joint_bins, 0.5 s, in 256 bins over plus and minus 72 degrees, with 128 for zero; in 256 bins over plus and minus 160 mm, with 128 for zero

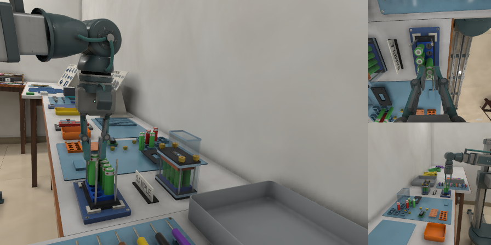R joints 70 97 28 28 0 -97 -70, 221 -484 908, 0 0 -100, 0 100 0, 17. Torso joints 586. Base. Camera -307 -379 1086, 84 -50 -19, -50 -86 9

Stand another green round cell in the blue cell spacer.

128 126 128 128 128 130 128 30 128 128 128 128
